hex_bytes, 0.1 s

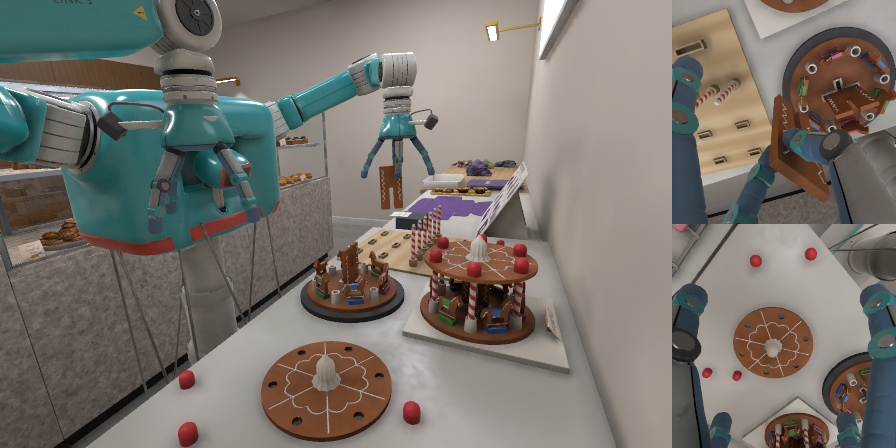R -167 88 412, 0 100 -1, 46 1 89, 126, tips 0 -73 123, 72 0 123, 0 72 123, -72 0 123. L 136 96 760, 0 100 0, -6 0 -100, 3, tips 0 8 123, 75 0 122, 0 -8 123, -75 0 122. Base. Camera 1224, -1 27 96, 100 5 0

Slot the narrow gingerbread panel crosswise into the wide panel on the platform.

8008008008008008000008008008008008008008008008008008008007188C18178047EE91BFFF800800800800800800800800800800800800800800800
